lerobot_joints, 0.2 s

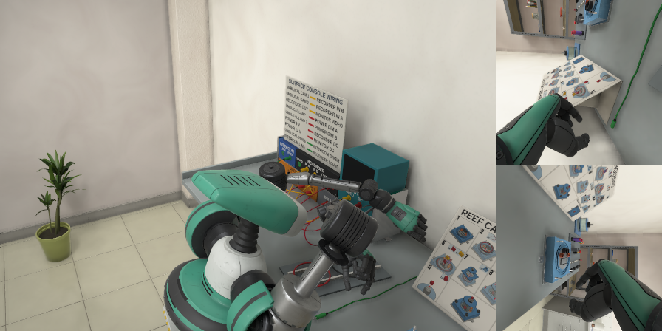R joints 168 10 -126 113 123 -116 98, 367 -152 160, -49 -54 -68, 70 -71 7, 12, tips 15 27 124, 15 66 125, 7 43 74, -10 40 66, -21 39 59. L joints 121 31 -96 81 100 -34 -56, 715 5 137, 73 -5 -68, 2 100 -6, 13, tips 15 -27 124, 15 -67 125, 6 -43 74, -10 -41 66, -21 -39 59. Torso joints 128. Base. Camera -229 -877 948, 33 84 -43, 93 -37 0
{"right_j1.pos": 167.6, "right_j2.pos": 9.5, "right_j3.pos": -125.9, "right_j4.pos": 113.0, "right_j5.pos": 122.6, "right_j6.pos": -115.6, "right_j7.pos": 98.4, "right_grip.pos": 13, "right_thumb_x.pos": 15.2, "right_thumb_y.pos": 27.4, "right_thumb_z.pos": 124.2, "right_index_x.pos": 15.3, "right_index_y.pos": 66.2, "right_index_z.pos": 125.4, "right_middle_x.pos": 6.7, "right_middle_y.pos": 43.3, "right_middle_z.pos": 74.1, "right_ring_x.pos": -10.2, "right_ring_y.pos": 39.9, "right_ring_z.pos": 65.8, "right_little_x.pos": -21.4, "right_little_y.pos": 38.5, "right_little_z.pos": 59.4, "left_j1.pos": 120.8, "left_j2.pos": 31.4, "left_j3.pos": -96.2, "left_j4.pos": 81.0, "left_j5.pos": 100.2, "left_j6.pos": -33.7, "left_j7.pos": -56.4, "left_grip.pos": 14, "left_thumb_x.pos": 15.2, "left_thumb_y.pos": -27.2, "left_thumb_z.pos": 124.1, "left_index_x.pos": 15.1, "left_index_y.pos": -66.9, "left_index_z.pos": 125.3, "left_middle_x.pos": 6.4, "left_middle_y.pos": -43.5, "left_middle_z.pos": 74.2, "left_ring_x.pos": -9.5, "left_ring_y.pos": -40.5, "left_ring_z.pos": 65.6, "left_little_x.pos": -21.3, "left_little_y.pos": -39.3, "left_little_z.pos": 59.3, "t1.pos": 127.8, "forward.pos": 0.0, "left.pos": 0.0, "turn_left.pos": 0.0}

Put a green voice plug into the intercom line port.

{"right_j1.pos": 166.5, "right_j2.pos": 5.2, "right_j3.pos": -127.5, "right_j4.pos": 109.8, "right_j5.pos": 131.6, "right_j6.pos": -115.4, "right_j7.pos": 105.7, "right_grip.pos": 13, "right_thumb_x.pos": 15.2, "right_thumb_y.pos": 27.5, "right_thumb_z.pos": 124.2, "right_index_x.pos": 15.2, "right_index_y.pos": 66.1, "right_index_z.pos": 125.4, "right_middle_x.pos": 6.6, "right_middle_y.pos": 43.2, "right_middle_z.pos": 74.1, "right_ring_x.pos": -10.3, "right_ring_y.pos": 39.8, "right_ring_z.pos": 65.8, "right_little_x.pos": -21.1, "right_little_y.pos": 38.6, "right_little_z.pos": 59.5, "left_j1.pos": 117.4, "left_j2.pos": 28.3, "left_j3.pos": -94.7, "left_j4.pos": 74.1, "left_j5.pos": 102.8, "left_j6.pos": -33.4, "left_j7.pos": -62.8, "left_grip.pos": 14, "left_thumb_x.pos": 14.6, "left_thumb_y.pos": -26.7, "left_thumb_z.pos": 124.6, "left_index_x.pos": 15.4, "left_index_y.pos": -67.3, "left_index_z.pos": 125.3, "left_middle_x.pos": 6.4, "left_middle_y.pos": -43.6, "left_middle_z.pos": 74.4, "left_ring_x.pos": -9.5, "left_ring_y.pos": -40.5, "left_ring_z.pos": 65.7, "left_little_x.pos": -20.8, "left_little_y.pos": -39.6, "left_little_z.pos": 58.5, "t1.pos": 127.8, "forward.pos": 0.0, "left.pos": 0.2, "turn_left.pos": 0.0}
